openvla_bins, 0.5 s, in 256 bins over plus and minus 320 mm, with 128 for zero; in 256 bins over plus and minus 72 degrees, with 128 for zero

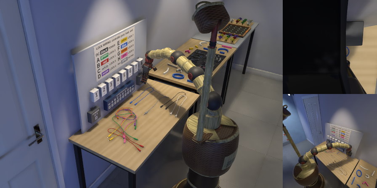R 34 -125 2699, -15 79 60, 52 -45 73, 25. Base. Camera 1453, 1 -84 -54

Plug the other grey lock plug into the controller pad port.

143 124 109 128 124 125 49 128 128 128
